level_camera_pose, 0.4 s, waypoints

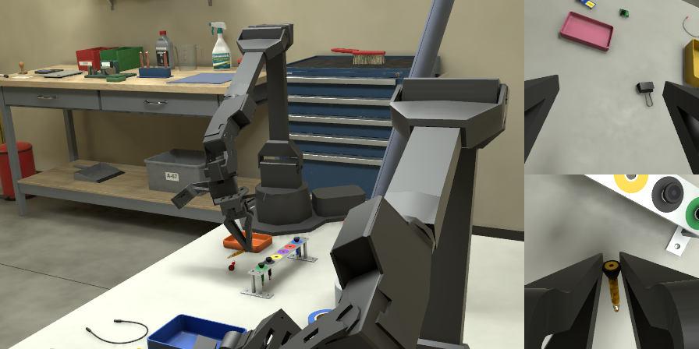R -60 489 1230, 19 97 -16, -4 -15 -99, 10. L -88 352 494, -71 57 42, 35 -24 91, 66. Camera 551, -2 27 96, 100 6 0
R485622557519597484496485401010 L478588374429557542535476591066

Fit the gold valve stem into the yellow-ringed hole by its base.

R484616562562575478469498405000
